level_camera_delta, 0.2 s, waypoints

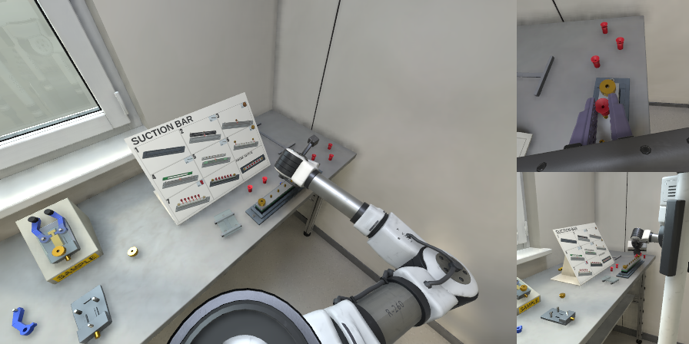R 174 519 543, 41 64 65, 85 -1 -52, 16. Base. Head -9 46. Camera 598, 0 72 70, 100 0 0

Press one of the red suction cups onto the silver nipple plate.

R497504498500500500484
